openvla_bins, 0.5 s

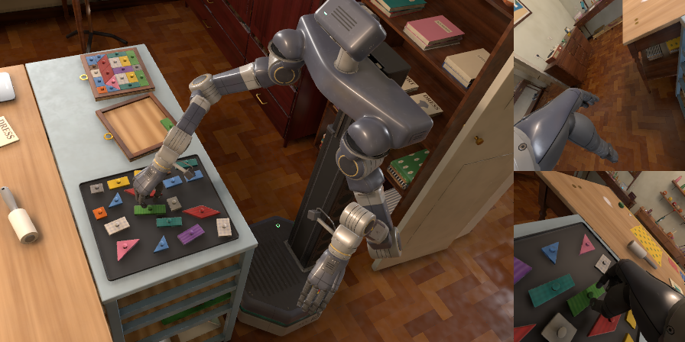R -340 99 1499, -14 64 76, -74 44 -51, 11, tips 15 28 124, 15 65 126, 7 43 74, -10 40 66, -21 39 59. L 148 313 1254, -14 64 76, 53 -60 60, 96, tips 15 12 123, 21 -106 124, 4 -106 125, -13 -107 122, -28 -104 102. Base. Camera 1296, 14 -64 -75

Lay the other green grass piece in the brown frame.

128 128 128 129 127 126 30 128 128 128 128 128 128 128 128 128 128 128 128 128 128 128 128 128 128 128 128 128 255 128 128 128 128 128 128 128 128 128 128 128 128 128 128 128 128 128 128
